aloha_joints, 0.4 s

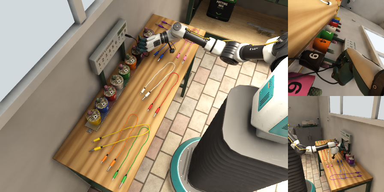R joints 24 30 72 97 -44 -145, 653 -348 122, 96 -9 -27, 13 99 11, 2, tips 17 34 106, 18 57 109, 6 45 62, -10 44 56, -23 42 51. Torso joints 429. Base. Camera 332 483 1064, 16 -48 -86, -95 -31 -1
[0.419, 0.525, 1.251, 1.690, -0.763, -2.533, 0.02, 0.017, 0.034, 0.106, 0.018, 0.057, 0.109, 0.006, 0.045, 0.062, -0.010, 0.044, 0.056, -0.023, 0.042, 0.051, 0.429, 0.000, 0.000, 0.000]

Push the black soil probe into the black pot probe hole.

[0.437, 0.512, 1.171, 1.740, -0.776, -2.623, 0.00, 0.018, 0.047, 0.100, 0.020, 0.045, 0.102, 0.007, 0.045, 0.063, -0.010, 0.044, 0.056, -0.022, 0.042, 0.051, 0.429, 0.000, 0.000, 0.000]
